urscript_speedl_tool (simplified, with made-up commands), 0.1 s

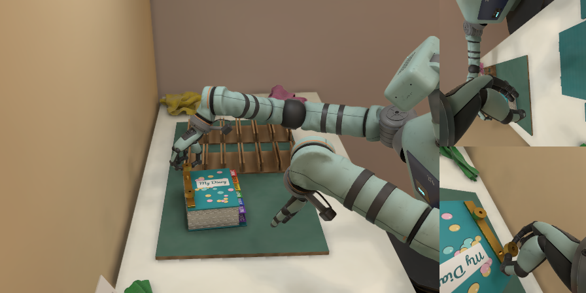R -111 687 1278, 0 100 0, -92 0 -39, 13, tips 14 21 91, 15 55 92, 5 38 53. L 101 598 892, -56 82 9, -46 -22 -86, 26, tips 13 -20 105, 20 -59 105, 6 -59 105. Base. Camera 800, -1 44 90, 100 3 0

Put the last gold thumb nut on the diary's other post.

right: speedl(in_tool([-0.003, -0.003, 0.014, 0.00, 0.00, 0.00]), a=5)
right: rq_move(255)
right: set_thumb([0.000, 0.000, 0.000])
right: set_index([0.000, 0.000, 0.000])
right: set_middle([0.000, 0.000, 0.000])
left: speedl(in_tool([0.000, 0.000, 0.000, 0.00, 0.00, 0.00]), a=5)
left: rq_move(171)
left: set_thumb([0.000, 0.000, 0.000])
left: set_index([0.000, 0.000, 0.000])
left: set_middle([0.000, 0.000, 0.000])
set_base([0.000, 0.000, 0.00])
